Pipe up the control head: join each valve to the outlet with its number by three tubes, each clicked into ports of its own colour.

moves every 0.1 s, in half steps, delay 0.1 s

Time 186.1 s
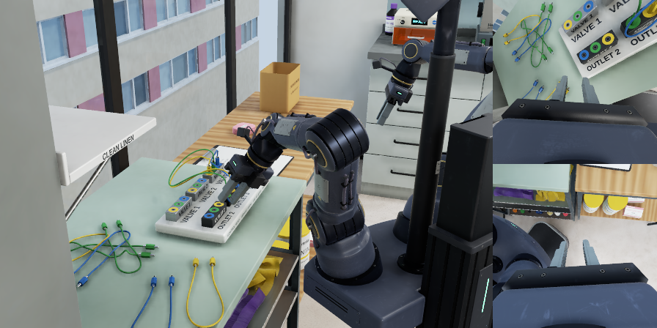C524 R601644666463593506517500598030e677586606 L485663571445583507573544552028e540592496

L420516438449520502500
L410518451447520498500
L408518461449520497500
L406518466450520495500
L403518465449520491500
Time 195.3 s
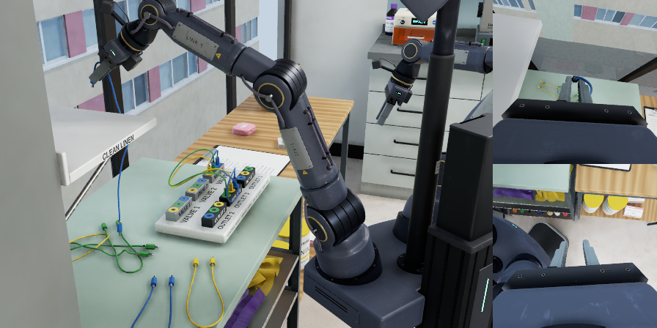C524 R600644666463593506517500598030e677586606 L410587584429567521528500596012e517581545

hold
hold
hold
hold
hold
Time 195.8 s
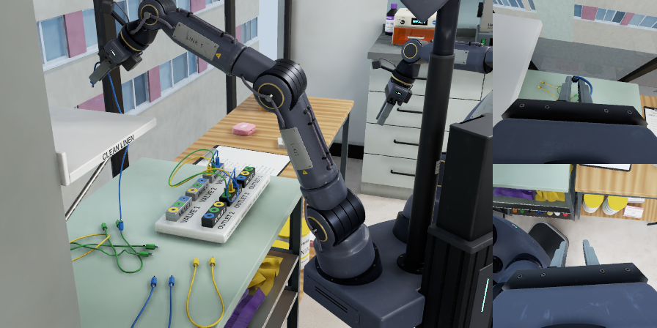C524 R600644666463593506517500598030e677586606 L410587584429567521528500596012e517581545

hold
hold
hold
hold
hold
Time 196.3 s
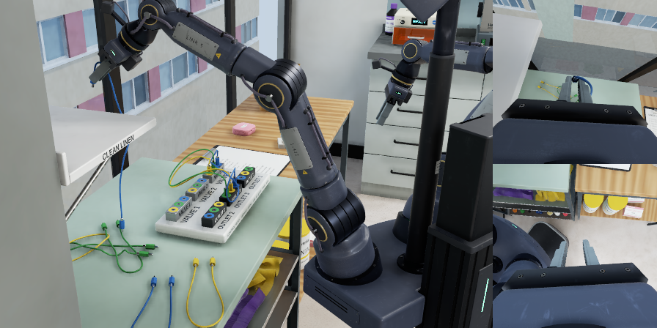C524 R600644666463593506517500598030e677586606 L410587584429567521528500596012e517581545

hold
hold
hold
hold
hold
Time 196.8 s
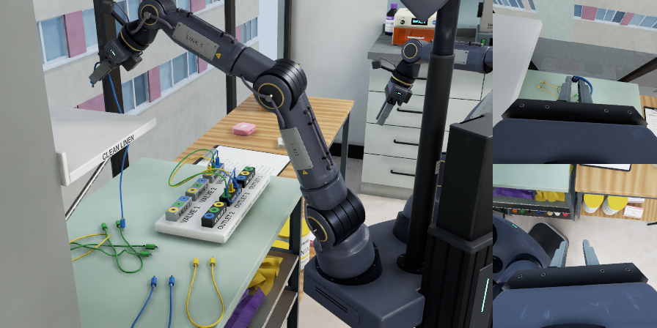C524 R600644666463593506517500598030e677586606 L410587584429567521528500596012e517581545

hold
hold
hold
hold
hold
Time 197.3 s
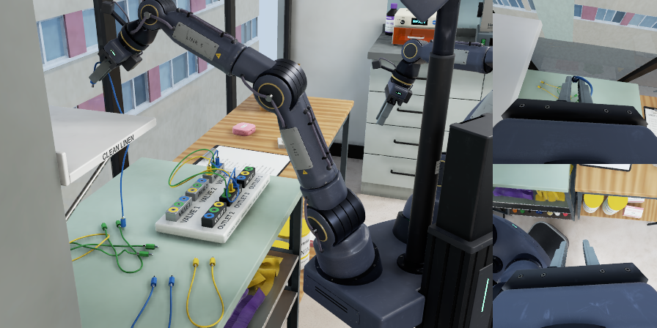C524 R600644666463593506517500598030e677586606 L410587584429567521528500596012e517581545

L502498499
L499498509
L498496520
L496494532
L495492539
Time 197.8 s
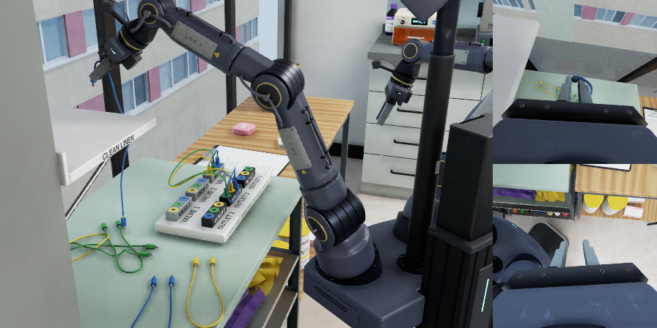C524 R600644666463593506517500598030e677586606 L410586587429567521528500596012e516581547

L491494547
L490494554
L489492557
L489490557
L491490556
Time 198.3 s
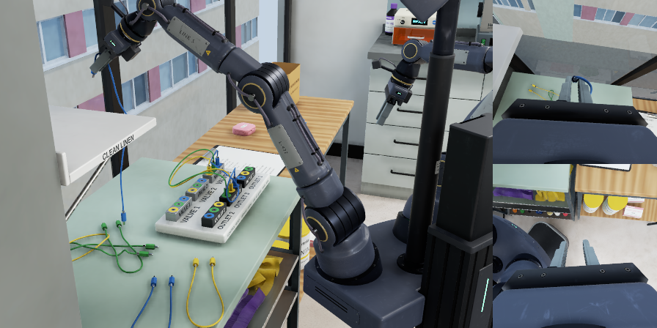C524 R600644666463593506517500598030e677586606 L407585602429568521528500596012e509586559

L491492551501500502500
L494496544502500504500
L499498535502502506500
L503498527502502506500
L503496518502500506500
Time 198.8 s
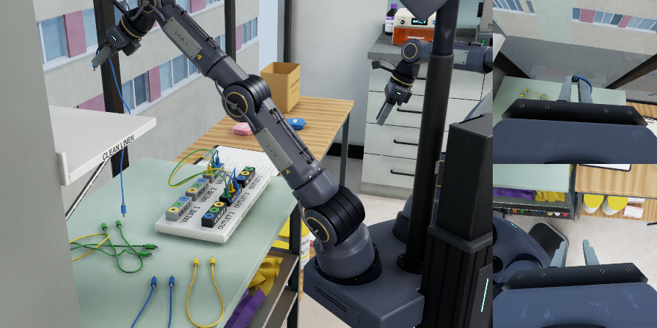C524 R600644666463593506517500598030e677586606 L405584614428565522529500596012e500595572

L500500511
hold
hold
hold
hold
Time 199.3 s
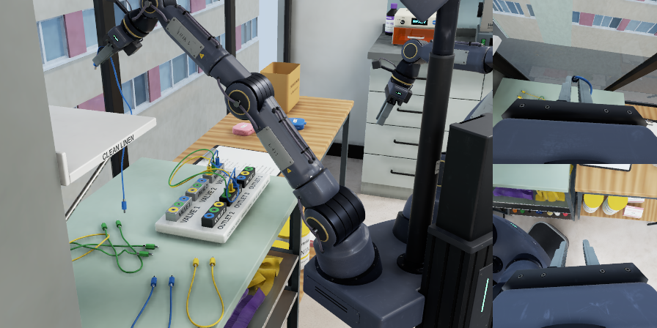C524 R600644666463593506517500598030e677586606 L405584617426564522529500596012e502594573

hold
hold
hold
hold
hold
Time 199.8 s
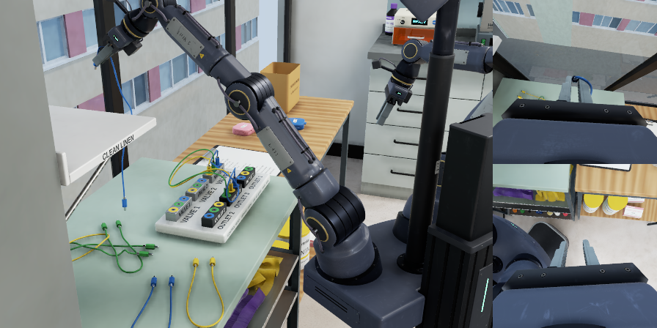C524 R600644666463593506517500598030e677586606 L405584616426564522529500596012e502594573

hold
hold
hold
hold
hold
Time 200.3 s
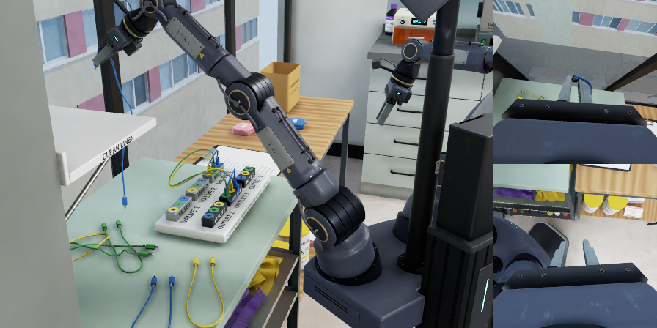C524 R600644666463593506517500598030e677586606 L405584616426564522529500596012e502594573

hold
hold
hold
hold
hold
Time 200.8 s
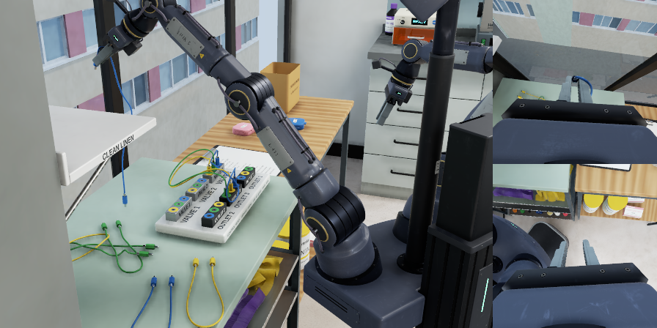C524 R600644666463593506517500598030e677586606 L405584616426564522529500596012e502594573

hold
hold
hold
hold
hold
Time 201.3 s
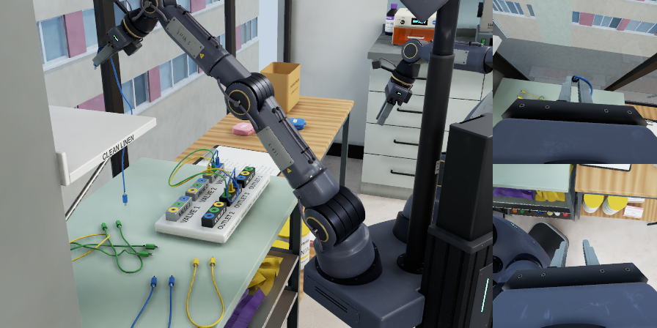C524 R600644666463593506517500598030e677586606 L405584616426564522529500596012e502594573

hold
hold
hold
hold
hold
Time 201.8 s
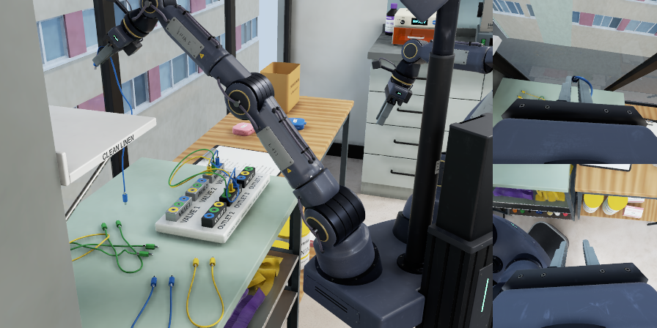C524 R600644666463593506517500598030e677586606 L405584616426564522529500596012e502594573

hold
hold
hold
L502520499499502498500
L504548500
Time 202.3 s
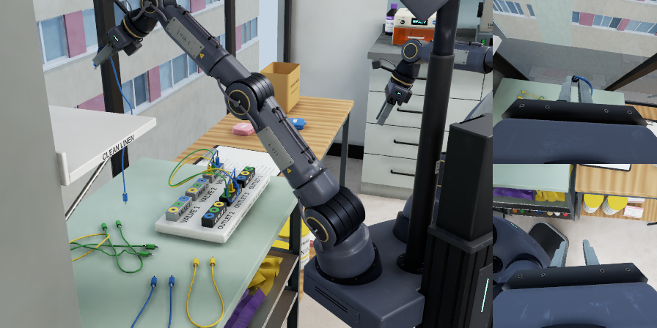C524 R600644666463593506517500598030e677586606 L405585617427564522529500596012e502594573

L514572503498504496500
L529588507498508494500
L547594515494510492500
L566594522494510490500
L577586529494510490500
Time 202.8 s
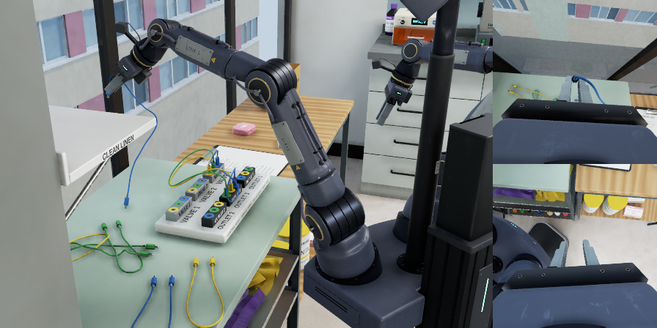C524 R600644666463593506517500598030e677586606 L412606619431568525535501594012e514584561

L585580532495512489500
L589576532495514487500
L590574534495514487500
L590572534494514490500
L589572532494514490500
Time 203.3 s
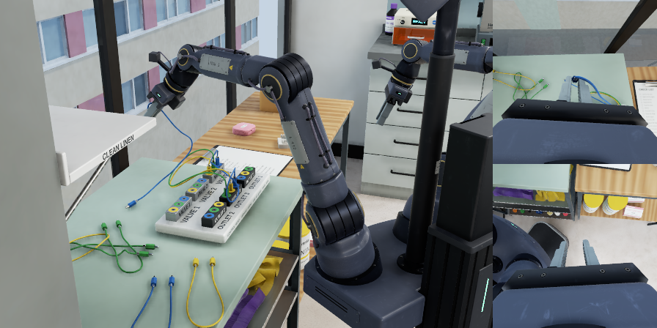C524 R600644666463593506517500598030e677586606 L435628629441576529546502589012e521579554

L587574533495514489500
L584576530495512489500
L578584526496512491500
L572588522498512490500
L561590516499510492500
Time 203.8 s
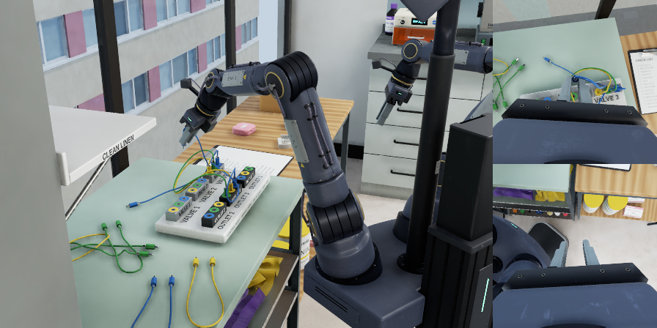C524 R600644666463593506517500598030e677586606 L457650637452582531556501583012e524578554

L549592508498506494500
L534576503498504496500e508502534
L522554500e507502527
L512528497
L504510498
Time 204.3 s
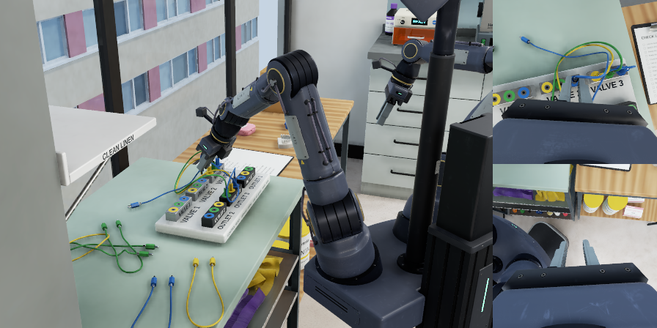C524 R600644666463593506517500598030e677586606 L467670639457584532560500580012e525579562

hold
hold
L501498497
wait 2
L499506498
L497512499
L499514498
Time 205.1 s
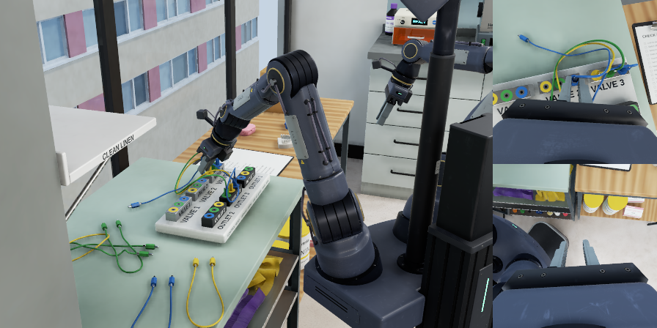C524 R600644666463593506517500598030e677586606 L467671639457584532560500580012e525579563

L501512497
L501510497
L499510498
L500512496
L500518496499500498500
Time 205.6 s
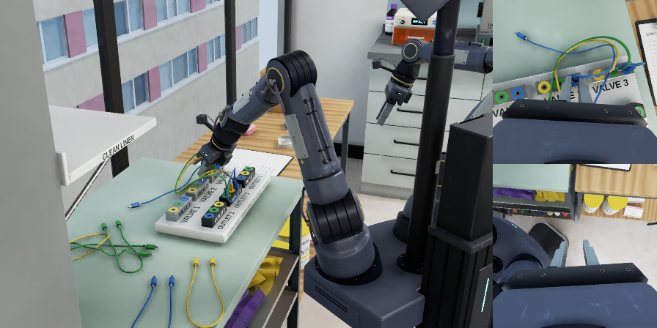C524 R600644666463593506517500598030e677586606 L467675639457584533560500580012e525580565

L500526496497500497500
L500530496496500495500
L500536496
L501540493493500494500
L501540493
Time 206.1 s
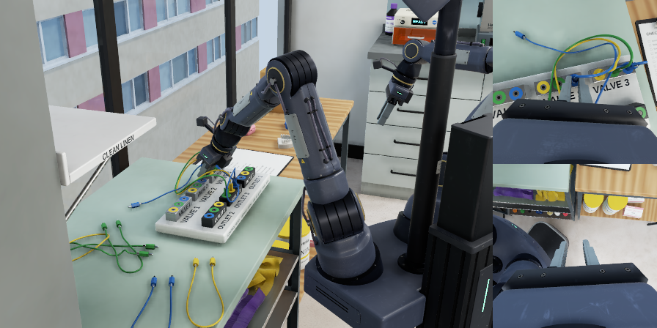C524 R601644666463593507517500598030e677586606 L467676639456583534560499580012e524580566

hold
hold
L502520495
L502510495496500495500
L500504496497500499500
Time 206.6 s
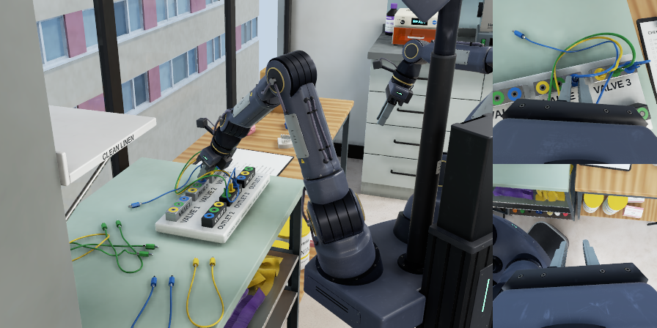C524 R601644666463593506517500598030e677586606 L467677639457584533560500580012e524580567

L501498497
L501496497
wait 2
L501496497500500500510
L501496497500500500509
hold
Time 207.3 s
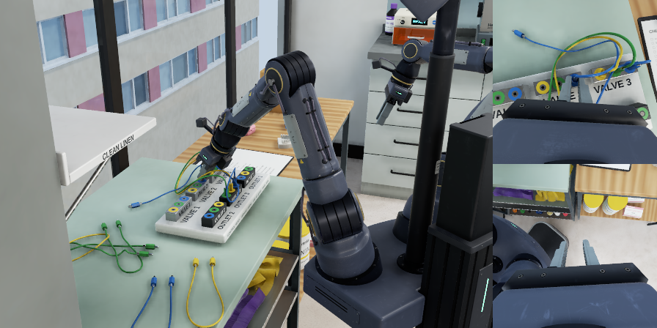C524 R600644666463593506517500598030e677586606 L467677639457584532560500580012e524580566

hold
hold
L501500497
L506488493
L516468487
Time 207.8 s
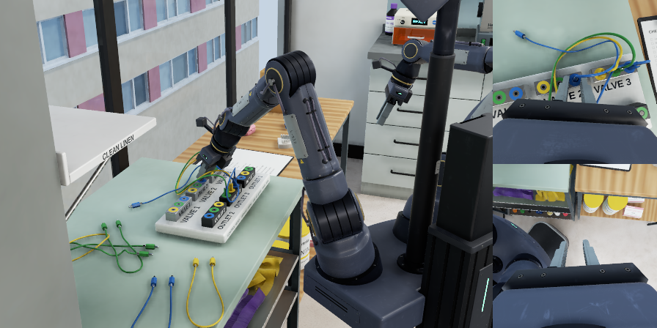C524 R600644666463593506517500598030e677586606 L467676639457584532560500580021e524580566

L526448480
L534436473
L542436465
L549442462
L552452459498500501500
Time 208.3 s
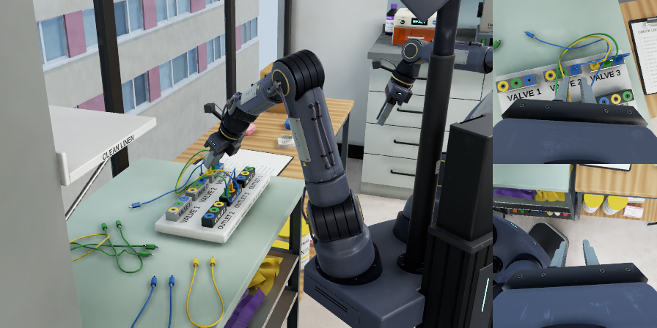C524 R601644666463593506517500598030e677586606 L475663633457584532560500580021e528577551

L556462457495504504500
L559472454490510506507
L559480454482516510500
L544486454474524515500
L515490453468530518500
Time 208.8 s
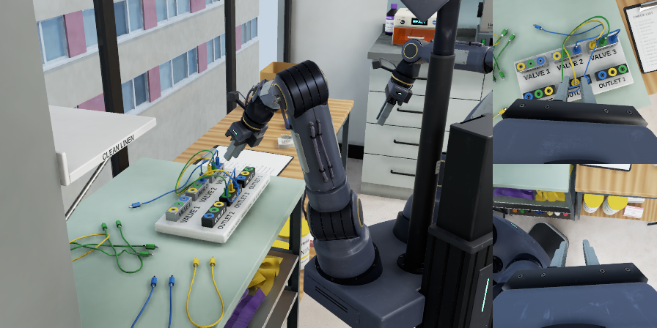C524 R601644666463593506517500598030e677586606 L490653622455584529566509575021e527579531

L479494465463534520500
L442500492460536519500
L421502509458536518500
L419502514457536516500
L421502513455538517500
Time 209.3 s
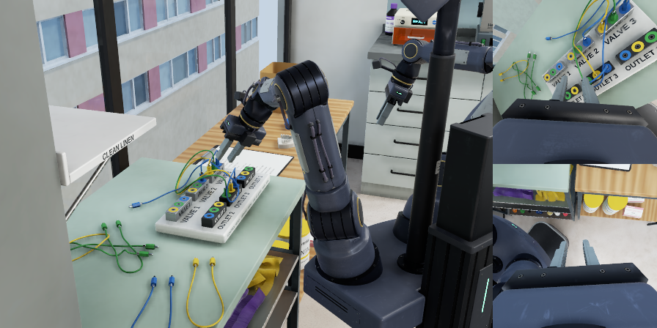C524 R601644666463593506517500598030e677586606 L482652616448584515580542542028e528578535

L425500512454536515500
L427500511453536513500
L427500511454536510500
L424500510451538507500
L426500509450536506500
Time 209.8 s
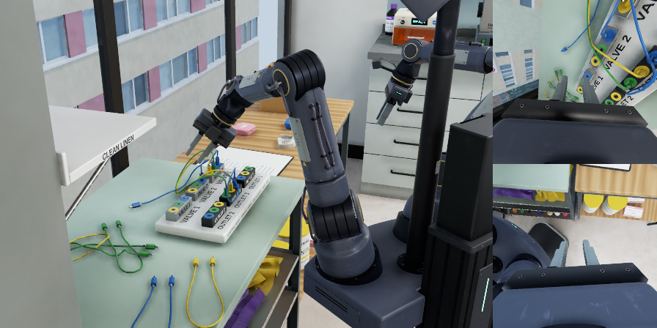C524 R601644666463593506517500598030e677586606 L460653620440580498580559490028e527577555

L427504511452534505500
L427512511451534503500
L428522510451534501500
L428532510450532499500
L430546510452530499500
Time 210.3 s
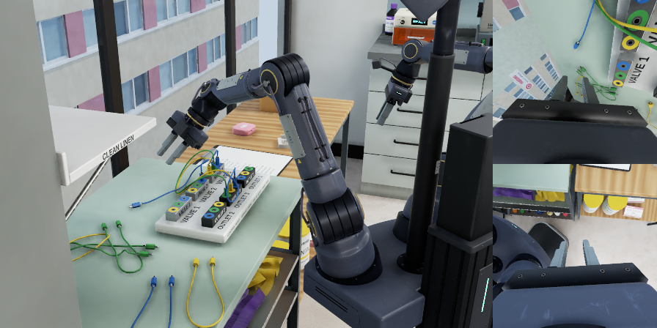C524 R600644666463593506517500598030e677586606 L440656623435574482567544440028e521584574

L436560507451530497500
L446570505455528495500
L455576506461522495500
L467566505472516496500
L477554503483510496500
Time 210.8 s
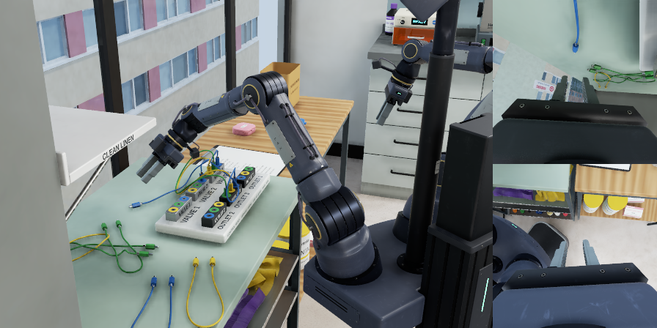C524 R600644666463593506517500598030e677586606 L423673625432566468549508413028e510599592

L486534502493504499500
L494516500498502501500
hold
L501498497
hold
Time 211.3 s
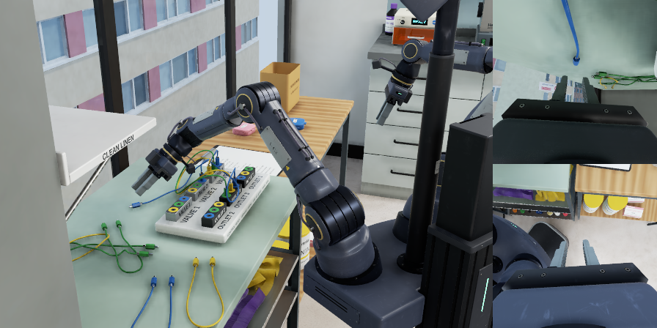C524 R600644666463593506517500598030e677586606 L419682626431564466544500410028e507606597

hold
hold
L499522498500498500500
L499544498
L499552498
L501542497
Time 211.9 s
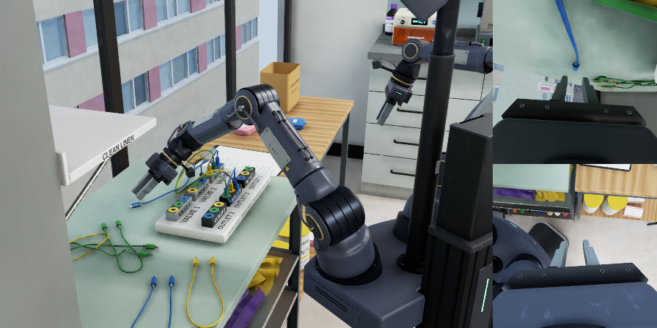C524 R600644666463593506517500598030e677586606 L419686626431564465545500411028e506608598

L501524497
hold
hold
L499500498501498497472
hold
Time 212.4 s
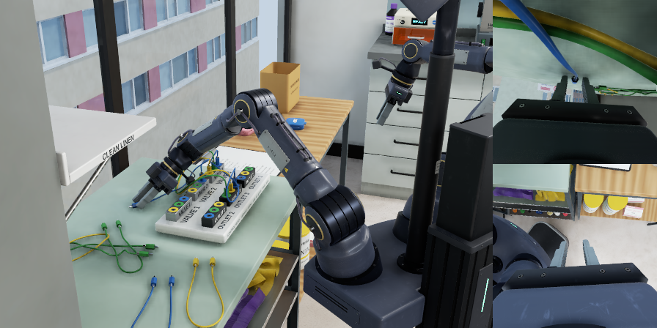C524 R601644666463593506517500598030e677586606 L419692626431564465545500411028e505611600

L499500498500500500500
hold
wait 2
L501500497
hold
hold
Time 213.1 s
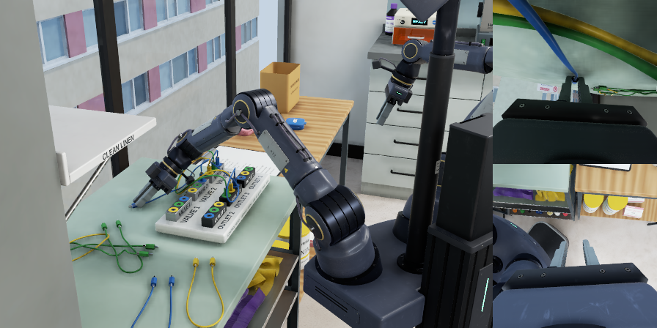C524 R600644666463593506517500598030e677586606 L419692626432564465545500411012e505611600

L501476497502500499500
L501452497505498502500
L502428499516490506500
L504416498527484508500
L508406492539478510500
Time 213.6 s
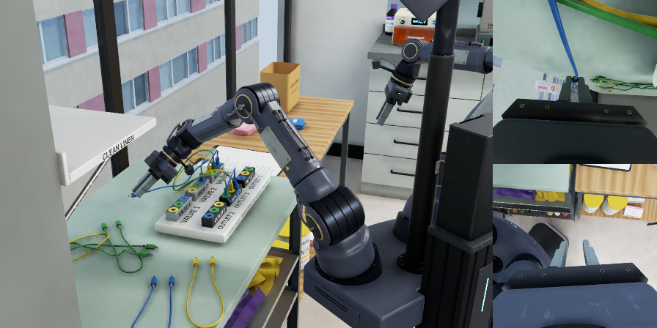C524 R600644666463593506517500598030e677586606 L419681626432565467549508414012e507606597

L517404489545474509500
L529412481548472510500
L541424474550470510500
L552440468549468508500
L557452465551466507500
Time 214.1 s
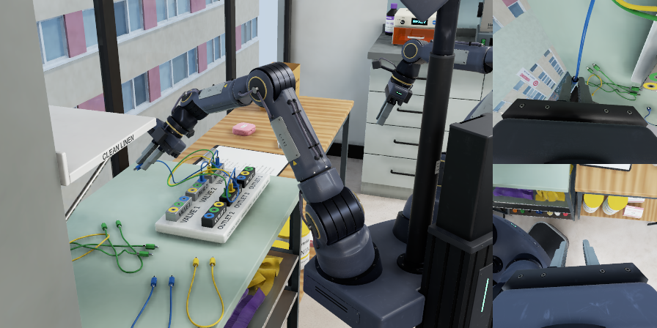C524 R600644666463593506517500598030e677586606 L426658622432570480566547441012e515590581

L562464461552466504500
L564474460551466503500
L564480460550466501500
L564484460549466499500
L566486460551464498500
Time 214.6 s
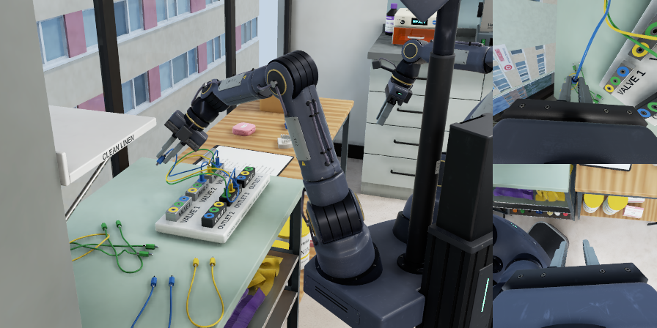C524 R600644666463593506517500598030e677586606 L443650612434574494575566492012e524579559

L566488460550464496500
L566494460548464495500
L567500459549462493500
L567506459548464491500
L569512458547464489500
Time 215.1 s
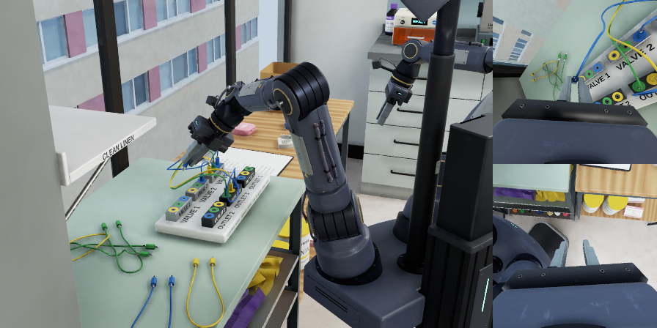C524 R600644666463593506517500598030e677586606 L462649601437577508570553547012e527579530

L569522458547464487500
L569532458547464487500e493544410
L567546457544466486500e496546417
L558556456540468486500e503544429
L524560464533472486500
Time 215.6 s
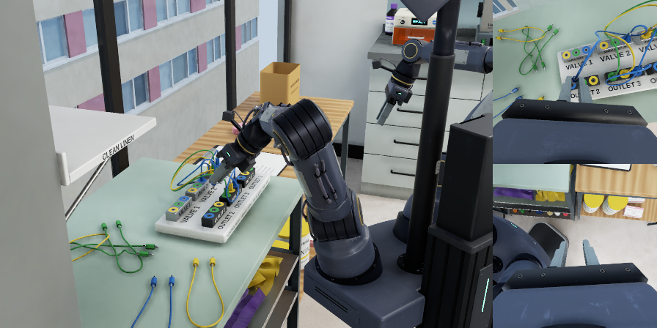C524 R600644666463593506517500598030e677586606 L480658589441577521553518583012e525590504

L492560475528478488500
L469546489515488494500
L464528498
L474514500
L489504500500500500500
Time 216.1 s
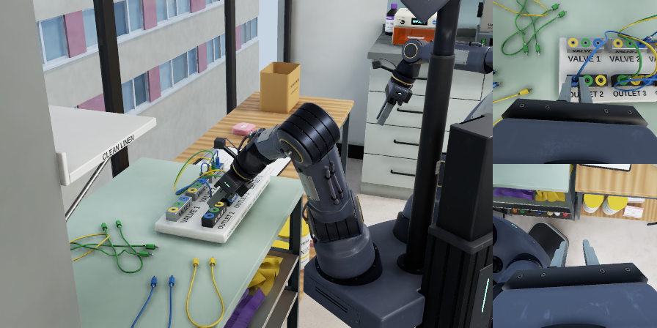C524 R600644666463593506517500598030e677586606 L476670585443578526542500591012e528591501

hold
hold
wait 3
L498498501
hold
hold
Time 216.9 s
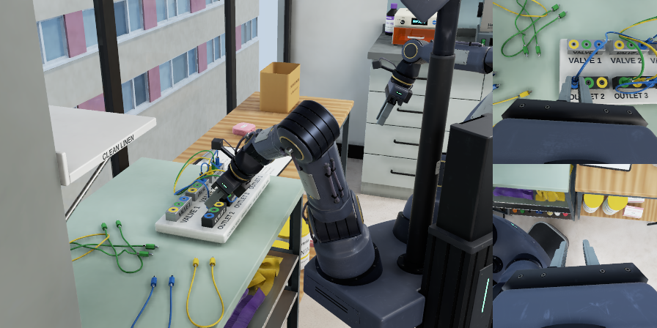C524 R601644666463593506517500598030e677586606 L475670585443578526542500591012e528590502

hold
L501506502
L499512503
L501514502
L500512500
L502510499499500498500
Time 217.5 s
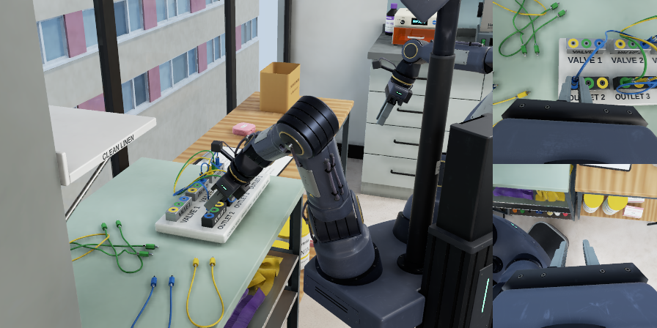C524 R600644666463593506517500598030e677586606 L475673586443578526542500591012e528588505

L501510497
L501514497499500498500
L501518497498500496500
L501522497
L500524496498498494500
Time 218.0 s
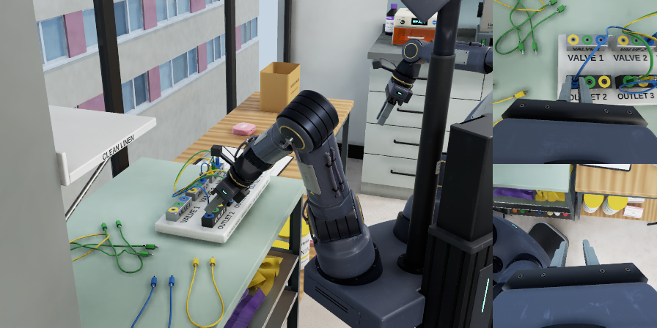C524 R601644666463593506517500598030e677586606 L475675586443578526542500591012e528587508

L500526496497500493500
L500526496497500493500
L500524496
hold
hold
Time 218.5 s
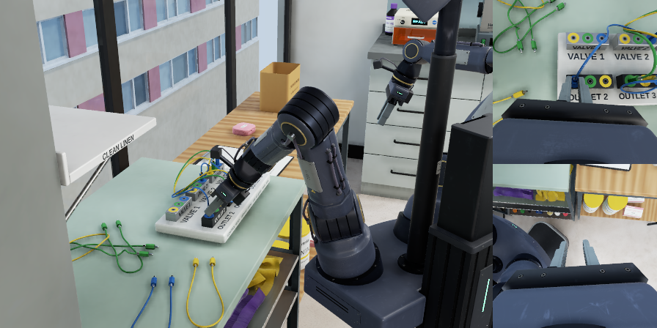C524 R601644666463593506517500598030e677586606 L475677586444578526542500591012e528586510

L501516497
L501508497498498496500
L501502497
L501498497499500498500
hold
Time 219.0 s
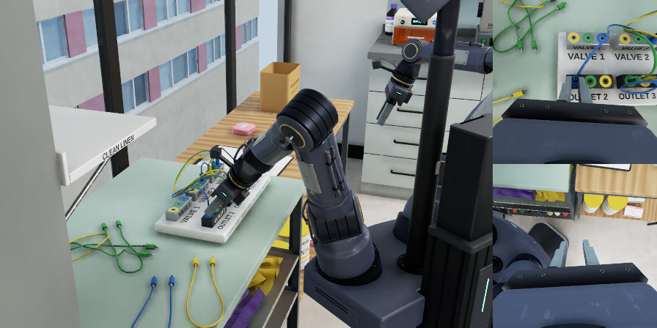C524 R600644666463593506517500598030e677586606 L475677586444579526542499591012e528587509

hold
L502498499498500501510
L502498499498500501509
L502498499500500500500
hold
